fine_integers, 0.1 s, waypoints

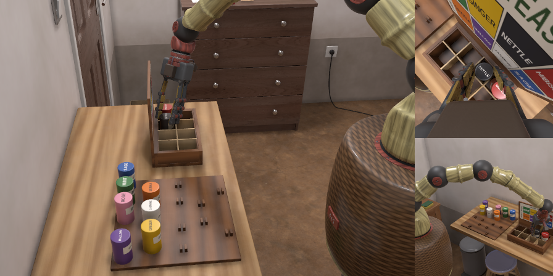R 565 -513 86, 28 29 -92, 74 -68 1, 51. Base. Camera 623 752 809, -12 -83 -54, -99 15 0
56511,-51301,8553,-26796,-11824,-5689,5125,0,0,0

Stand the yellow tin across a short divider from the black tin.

56545,-51186,9900,-26777,-11887,-5691,5124,-38,-91,0
